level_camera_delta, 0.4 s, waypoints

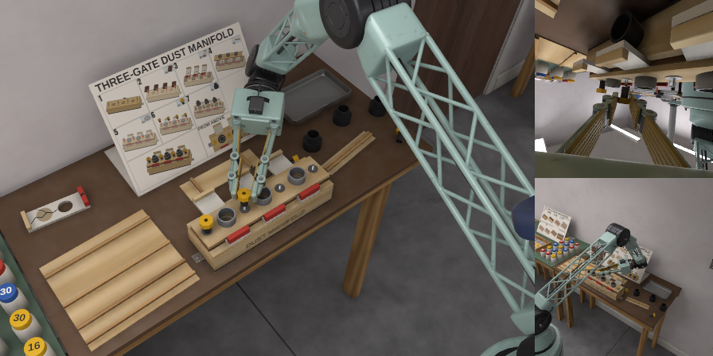R -36 978 785, -13 26 -96, 99 0 -14, 30. Camera 1117, 1 77 64, 100 -1 0

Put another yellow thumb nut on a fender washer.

R501507500500500500491
